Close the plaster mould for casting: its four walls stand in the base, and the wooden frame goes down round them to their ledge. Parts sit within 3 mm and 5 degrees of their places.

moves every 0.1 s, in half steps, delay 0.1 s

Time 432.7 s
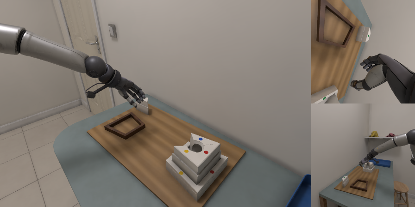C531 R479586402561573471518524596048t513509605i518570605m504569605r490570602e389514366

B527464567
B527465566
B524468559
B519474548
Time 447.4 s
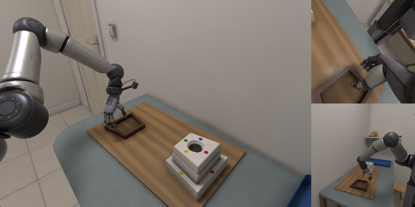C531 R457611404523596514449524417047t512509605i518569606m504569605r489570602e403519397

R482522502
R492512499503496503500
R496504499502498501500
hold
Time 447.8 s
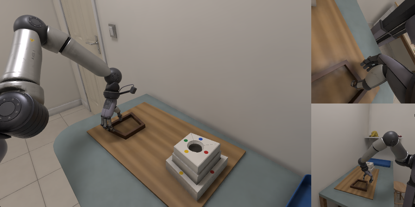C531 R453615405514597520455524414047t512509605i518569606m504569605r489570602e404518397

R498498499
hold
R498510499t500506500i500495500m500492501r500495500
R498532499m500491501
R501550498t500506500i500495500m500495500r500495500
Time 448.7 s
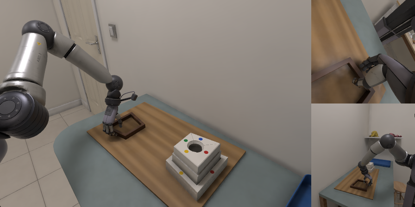C531 R453624405514597520455524414032t513517605i518561606m504561605r489562602e407522400

R498502499t500502500i500499500m500499500
hold
Rm500501500
Rt500503500i500496500m500496500r500496500
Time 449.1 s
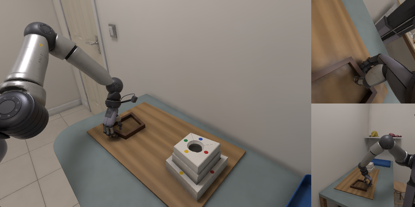C531 R453625405514597520455524414027t513520605i518559605m504559605r490560602e407523401

Rt500505500i500494500m500495500r500495500
R498500499t500505500m500495500r500495500
Rt500505500i500494500m500495500r500495500
Rt500504500i500494500m500495500r500495500
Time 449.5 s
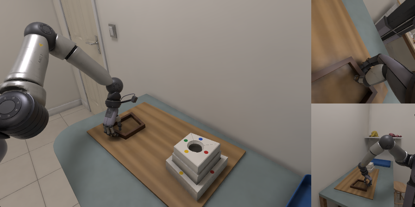C531 R453625405514597520455524414018t513524605i518554606m504554605r490556602e407523401

Rt500505500i500494500m500495500r500495500
Rt500505500i500498500m500495500r500495500
Rt500506498i499496498m500499499r500493500
R499498497t501512495i499493497m500499498r500495500
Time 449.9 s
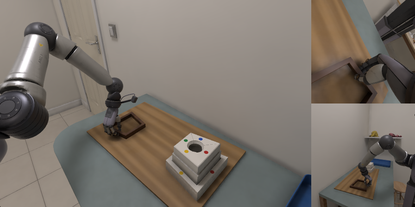C531 R453625405514597520455524414011t513526605i518551606m504549606r489550602e407523401

R499490497t501516493i499490496m500497497
R499480497t501516494r500497499
R498466499t501516494i500489496m500496499
R498458499r501496498
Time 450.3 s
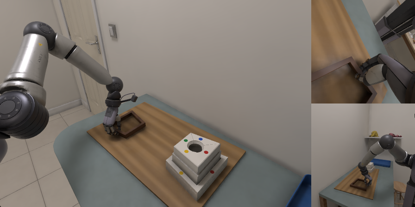C531 R453624405514597520455524414009t513528604i517550605m503549604r489546603e407523401

R499464497r501497499
R499478497m500497499e499486491
Re504492495
hold
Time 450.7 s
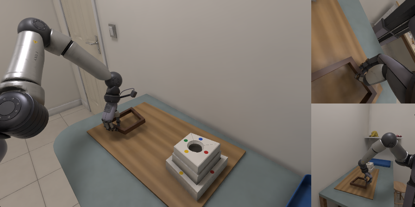C531 R453619405514597520455524414009t513528604i518550605m503549604r490546602e405520398

hold
hold
R511490498499512504500
R529478495500526506500
R552466490501544511500
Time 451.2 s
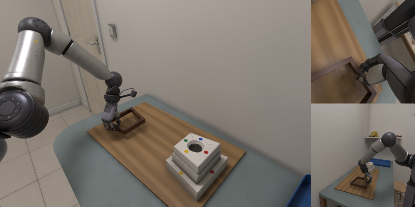C531 R453619405514597520454524415009t513528604i518550605m503549604r490546602e406519398

R568456487501558515500
R577450484501568517500
R583446479501574517500
R584444477499576516500
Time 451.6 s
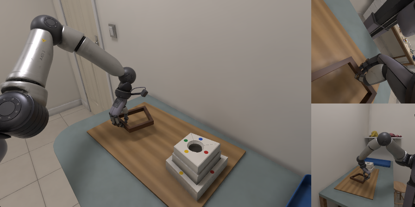C531 R463613403511598516430519431009t513528604i518550605m503549604r490546602e418518398

R585442474499578516500
R583442473497578514500
R584444471496578513500e587502466
R582444469496578511500
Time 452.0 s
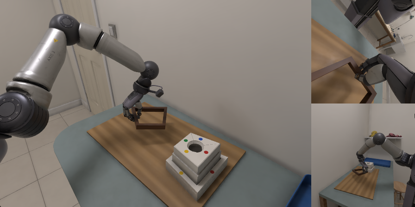C531 R477604400508599511406511468009t513528604i518550605m503549604r490546602e433518395

R580446468496578511500
R579448465494578511500
R580450464493580508500
R578456463493582508500t500516495m500498500r500496498
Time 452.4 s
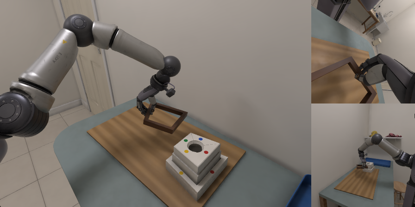C531 R490595395505600505401504511009t513528604i518550605m503549604r490546602e446519389

R579464461491582508500
R577474460492584506500
R577482458490584505500e549516462
R575490460489586502500e543514466
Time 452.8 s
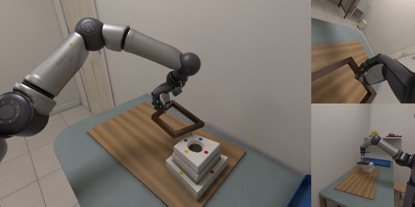C531 R504589389501600499416501554009t513528604i518550605m503549605r489545602e455521384

R573498457489586502500
R570504456487588500500
R568508455485588499500
R567510457486588497500
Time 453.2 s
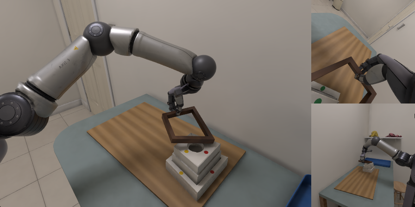C531 R516588382497600493451504587009t513528605i518550605m503549605r489545602e462524379

R565512457484588497500
R563512458483588494500
R558512458483586494500
R551512460484578492500
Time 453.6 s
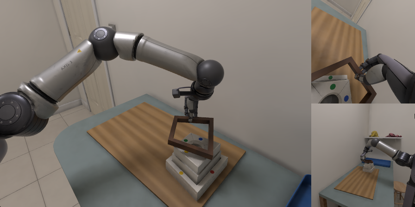C531 R527591375493599487498513599009t513528605i518550605m503549605r489545602e465527378

R543512466485568493500e503512505
R530514474489550494500
R518518483493534496500
R510514491
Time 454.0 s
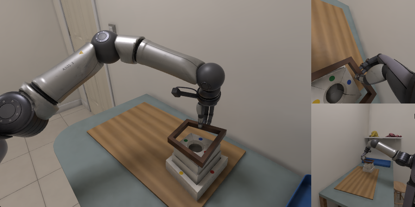C531 R535593369490598482537520591009t513528605i518550605m503549605r489545602e465529379

R503508497498508499500
hold
hold
R496498501498500499500
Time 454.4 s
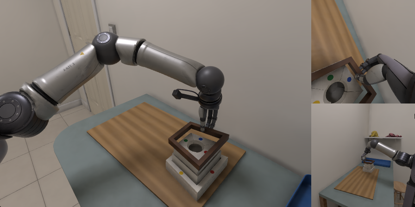C531 R536595368490598481544521587009t513528605i518550605m503549605r489545602e465530379

hold
hold
R498498499
R498500499
R498504499497500501500t499517494r501497499
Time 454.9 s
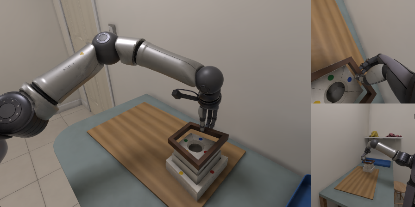C531 R536595368490598481544522587009t513528605i518550605m503549605r489545602e465530379

R497508501
R497510501497498503500
R497510501
R497510501497498503500
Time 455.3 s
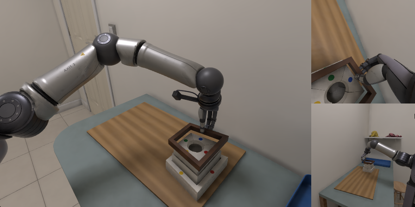C531 R536597368489597480544523587009t513528604i518550605m503549605r490546602e466531379

R497510501
R497510501
R497510501498500499500
R498510499
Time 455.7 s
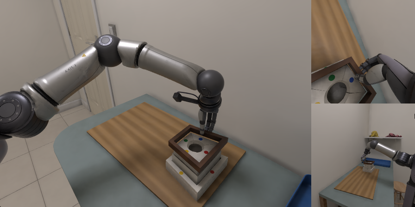C531 R536599368488597478543525587009t513528604i518550605m503549605r490546602e466532379

R498510499
R498510499
R497508501
hold
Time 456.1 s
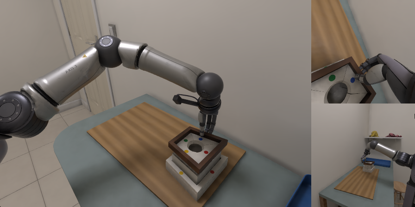C531 R536601368488597478543525587009t513528604i518550605m503549605r490546602e466532379

hold
hold
hold
Rt500509497i499495498m500499499r500498499
Rt500501500i500499500m500499500r500499500
